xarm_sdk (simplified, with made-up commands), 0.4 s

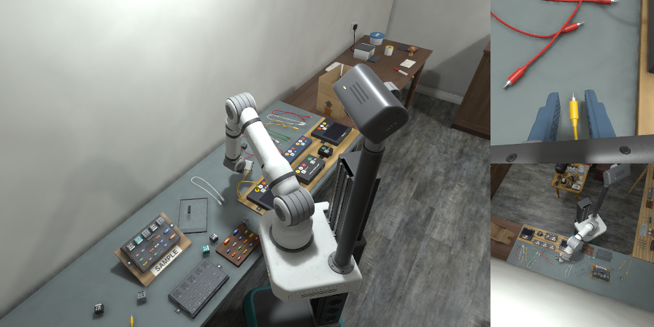R 136 -562 56, -39 -59 -71, -84 54 1, 26. Base. Camera 314 731 1279, -9 -73 -68, -99 16 -4
arm.set_servo_cartesian([136.2, -561.8, 56.4, 179.3, -45.0, -121.9])
arm.set_gripper_position(205)
base.move(0.0, 0.0, 0.0)

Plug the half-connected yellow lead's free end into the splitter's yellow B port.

arm.set_servo_cartesian([137.1, -562.4, 28.3, 179.9, -44.6, -121.9])
arm.set_gripper_position(152)
base.move(-0.3, 0.0, 0.0)
